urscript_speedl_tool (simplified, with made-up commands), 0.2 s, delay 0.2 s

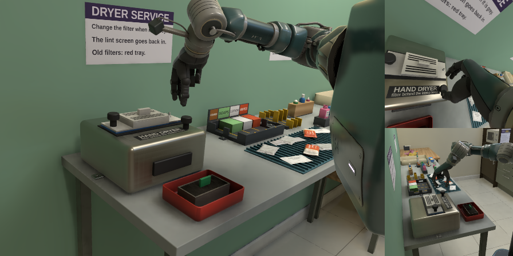R -16 175 803, -1 100 0, -27 0 96, 40, tips 15 19 124, 23 75 125, 6 75 125, -10 40 66, -21 39 59. Base. Camera 372, 2 30 95, 100 -8 0

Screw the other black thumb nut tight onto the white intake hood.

speedl(in_tool([-0.013, -0.008, 0.071, 0.02, -0.01, -0.50]), a=5)
rq_move(146)
set_thumb([0.000, 0.000, 0.000])
set_index([0.000, 0.000, 0.000])
set_middle([0.000, 0.000, 0.000])
set_ring([0.000, 0.000, 0.000])
set_little([0.000, 0.000, 0.000])
set_base([0.000, 0.000, 0.00])
